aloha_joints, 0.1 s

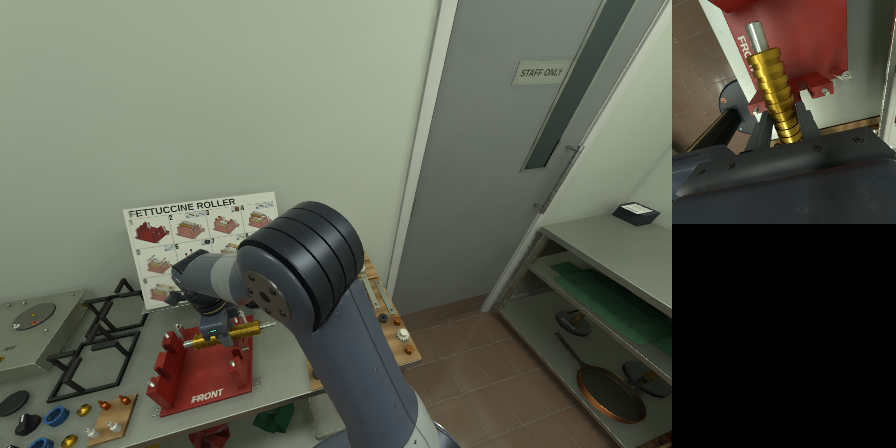R joints -42 34 84 0 62 -49, 405 310 172, 0 -1 -100, 100 1 0, 35. Torso joints 568. Base. Camera 25 133 749, 78 -20 -59, -25 -97 0
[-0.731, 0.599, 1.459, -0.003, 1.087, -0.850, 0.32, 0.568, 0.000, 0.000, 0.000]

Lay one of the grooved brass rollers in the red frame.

[-0.824, 0.653, 1.358, 0.003, 1.132, -0.760, 0.24, 0.568, 0.000, 0.000, 0.000]
